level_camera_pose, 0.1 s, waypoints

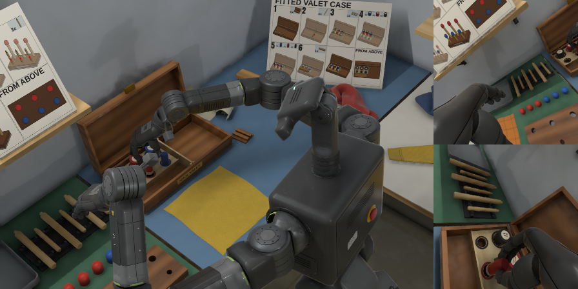R -281 1400 1407, 1 100 0, -100 1 -4, 17, tips 15 29 124, 24 61 126, 7 61 126, -10 43 56, -22 41 51. L -305 1139 955, 0 100 0, 81 0 -58, 96, tips 15 12 123, 21 -106 124, 4 -106 125, -13 -107 122, -28 -104 102. Base. Camera 1496, -3 69 72, 100 5 0
R430850602501600500400501496017t500500500i500500500m500500500r500500500l500500500 L424785489500600500581500442096t500500500i500500500m500500500r500500500l500500500 B500500500

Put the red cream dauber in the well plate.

R430850601500600500400500496002t501512497i499493498m499495498r500499501l501500500
